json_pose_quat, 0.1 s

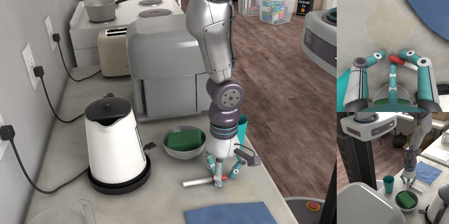R 336 18 12, 0 0 -100, 100 2 0, 33, tips 0 -23 123, 20 12 123, -20 11 123. Camera 505 572 549, -8 -85 -52, -99 14 -7
{"arm": {"position": [0.336, 0.018, 0.012], "rotation": [0.002, 0.701, 0.713, 0.001], "gripper": 0.033, "thumb": [0.000, -0.023, 0.123], "index": [0.020, 0.012, 0.123], "middle": [-0.020, 0.011, 0.123]}}

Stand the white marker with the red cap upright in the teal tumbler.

{"arm": {"position": [0.333, 0.020, 0.013], "rotation": [0.002, 0.695, 0.719, 0.001], "gripper": 0.025, "thumb": [0.000, -0.019, 0.123], "index": [0.016, 0.010, 0.123], "middle": [-0.017, 0.009, 0.123]}}
